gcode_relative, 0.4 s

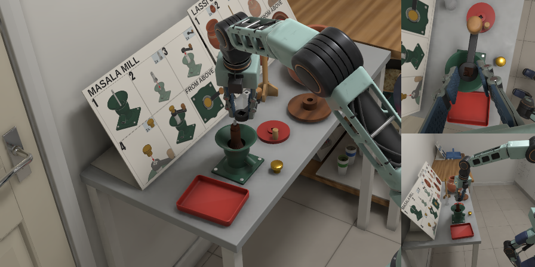R 620 -65 189, 19 -19 -96, -79 -61 -4, 35. Camera -358 805 1202, 62 -46 -64, -65 -75 -9

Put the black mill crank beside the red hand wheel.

G91 G1 X-33.6 Y-65.5 Z-43.7 A-2.0 B-0.4 C0.6 S19.9
